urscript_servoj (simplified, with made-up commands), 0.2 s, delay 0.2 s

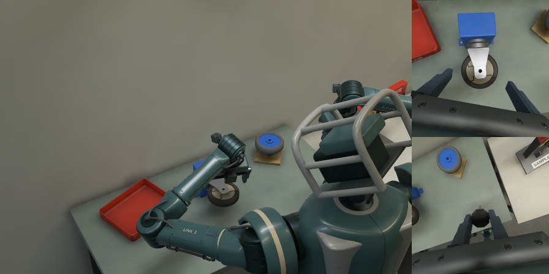R joints 94 53 -74 119 -93 98 -113, 433 -202 229, 28 2 -96, -2 -100 -3, 34. L joints 66 39 -60 117 -118 101 57, 461 139 139, 33 -5 -94, -16 -99 0, 110. Torso joints 398. Base. Camera -751 670 1428, 71 -28 -64, -37 -93 -1
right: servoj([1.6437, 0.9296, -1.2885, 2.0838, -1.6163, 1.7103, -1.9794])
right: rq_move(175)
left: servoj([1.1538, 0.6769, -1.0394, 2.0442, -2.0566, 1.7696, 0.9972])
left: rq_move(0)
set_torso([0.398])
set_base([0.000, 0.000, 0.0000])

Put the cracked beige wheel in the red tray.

right: servoj([1.6441, 0.9291, -1.2884, 2.0830, -1.6159, 1.7108, -1.9805])
right: rq_move(201)
left: servoj([1.1206, 0.6826, -1.0616, 2.0335, -2.0955, 1.7302, 0.9863])
set_base([0.000, 0.000, -0.0001])
